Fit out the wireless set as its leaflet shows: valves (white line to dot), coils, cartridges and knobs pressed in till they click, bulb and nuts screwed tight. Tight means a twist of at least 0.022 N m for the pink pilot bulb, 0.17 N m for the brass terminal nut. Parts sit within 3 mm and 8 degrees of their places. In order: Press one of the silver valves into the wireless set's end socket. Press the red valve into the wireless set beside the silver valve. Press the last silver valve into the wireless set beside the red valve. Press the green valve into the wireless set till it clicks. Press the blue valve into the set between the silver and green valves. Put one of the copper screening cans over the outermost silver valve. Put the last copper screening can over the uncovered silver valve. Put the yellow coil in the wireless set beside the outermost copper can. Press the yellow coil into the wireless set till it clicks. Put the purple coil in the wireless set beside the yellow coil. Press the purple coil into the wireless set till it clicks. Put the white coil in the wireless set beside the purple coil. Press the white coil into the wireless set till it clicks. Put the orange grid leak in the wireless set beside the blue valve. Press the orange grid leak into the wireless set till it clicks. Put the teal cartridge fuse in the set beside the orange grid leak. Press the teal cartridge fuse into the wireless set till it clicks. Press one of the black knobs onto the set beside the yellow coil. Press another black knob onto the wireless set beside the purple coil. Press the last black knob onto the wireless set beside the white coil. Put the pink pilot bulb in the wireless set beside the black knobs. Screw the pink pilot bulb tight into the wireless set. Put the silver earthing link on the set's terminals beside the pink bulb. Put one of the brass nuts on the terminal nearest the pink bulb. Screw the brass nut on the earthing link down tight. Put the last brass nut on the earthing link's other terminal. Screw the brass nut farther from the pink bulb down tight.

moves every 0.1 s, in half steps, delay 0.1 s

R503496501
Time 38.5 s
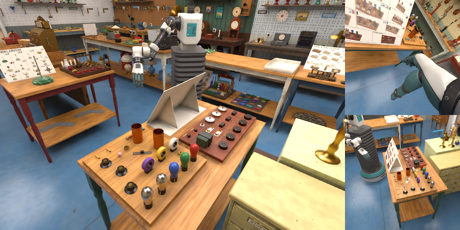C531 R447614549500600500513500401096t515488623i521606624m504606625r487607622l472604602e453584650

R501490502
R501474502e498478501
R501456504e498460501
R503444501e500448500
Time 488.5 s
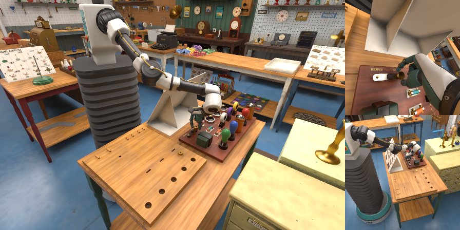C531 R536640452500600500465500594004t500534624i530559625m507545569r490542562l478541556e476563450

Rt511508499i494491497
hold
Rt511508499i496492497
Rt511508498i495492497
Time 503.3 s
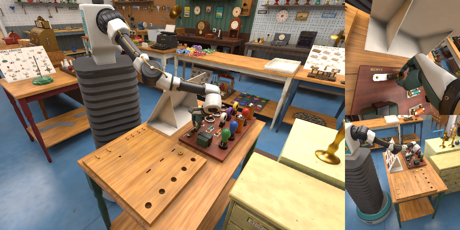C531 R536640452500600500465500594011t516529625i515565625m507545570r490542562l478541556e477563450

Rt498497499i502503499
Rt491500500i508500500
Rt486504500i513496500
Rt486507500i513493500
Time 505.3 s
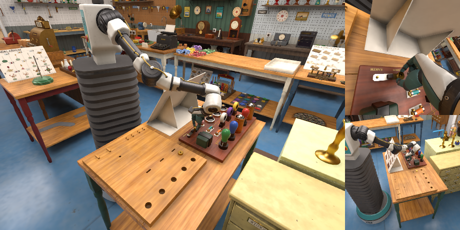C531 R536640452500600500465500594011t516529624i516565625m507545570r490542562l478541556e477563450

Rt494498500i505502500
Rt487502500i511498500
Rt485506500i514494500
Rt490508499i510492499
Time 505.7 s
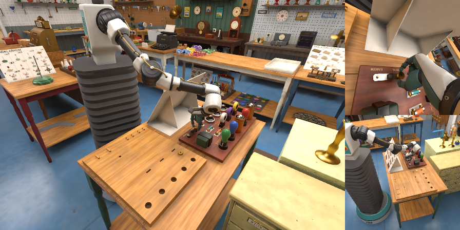C531 R536640452500600500465500594014t507527624i524567625m507545570r490542562l478541556e477563450

Rt498509499i502491499
Rt506511499i496489498
Rt509512499i493488497
Rt511508499i495491497
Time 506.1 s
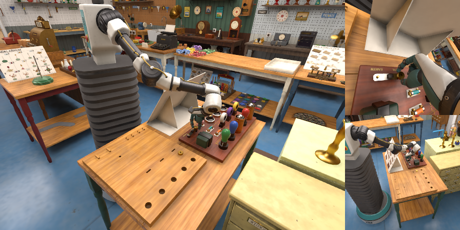C531 R536640452500600500465500594001t502535624i529557625m507545570r490542562l478541556e477563450

Ri495492497
Rt511508498i495492496
Rt512508498i494492496
Rt512509497i493491496
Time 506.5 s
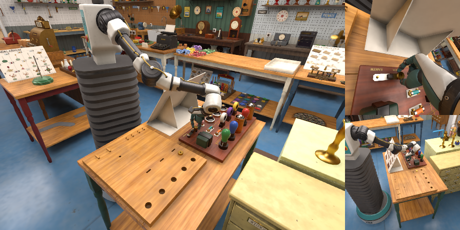C531 R536640452500600500465500594004t504534624i526559625m507545570r490542562l478541556e477563450

Rt513510497
Rt512512496i495489496
Rt511513496i496489496
Ri498488496
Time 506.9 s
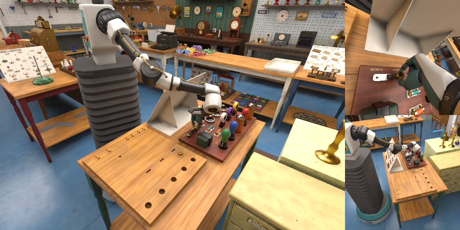C531 R536640452500600500465500594009t511530624i518563625m507545570r490542562l478541556e477563450

Rt504500500i498501500
Rt502497500i499504500
Rt501496499
Rt497497499i503502499
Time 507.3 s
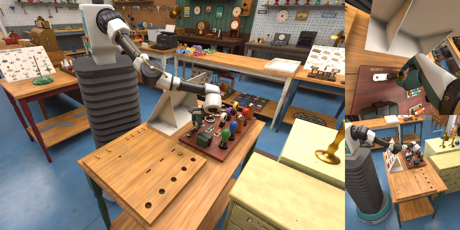C531 R536640452500600500465500594013t516528624i515566625m507545570r490542562l478541556e477563450

Rt490500500i509500500
Rt485504500i513496500
Rt486507500i512493500
Rt494508500i505492499
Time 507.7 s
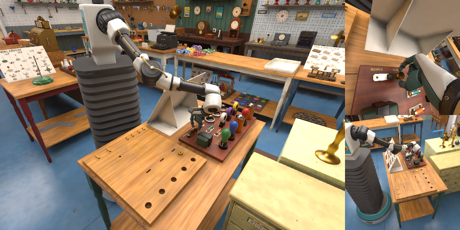C531 R536640452500600500465500594012t504528624i527565625m507545570r490542562l478541556e477563450

Rt503511499i498490498
Rt510512499i494488497
Rt511508499
R497496503t511508499i495492497
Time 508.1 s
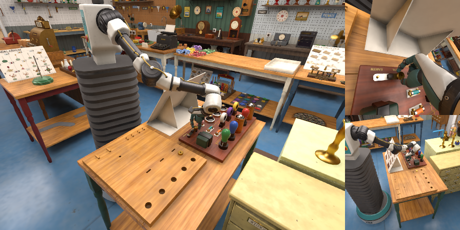C531 R536640452500600500465500594001t502535624i528557625m507545570r490542562l478541556e477563450

Ri495492497
Rt511508498i494492496
Rt512509497i494492496
Rt513510497i494491496
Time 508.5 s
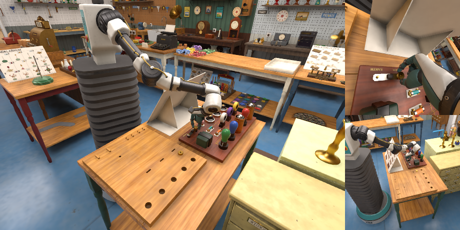C531 R536640452500600500465500594004t504533624i525560625m507545570r490542562l478541556e477563450

Rt513511496i494490496
Rt512512496i495489496
Rt510513496
Rt505500500i498500500
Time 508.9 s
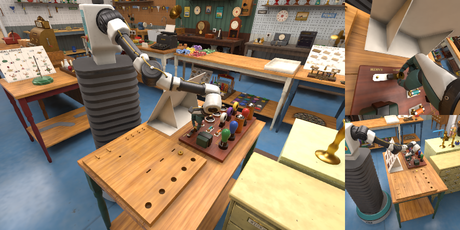C531 R536640453500600500465500594009t513530624i517563625m507545570r490542562l478541556e477563450

Rt503498500i499503500
Rt502496500i499504500
R496496501t499497499i500503499
Rt492499500i506501500
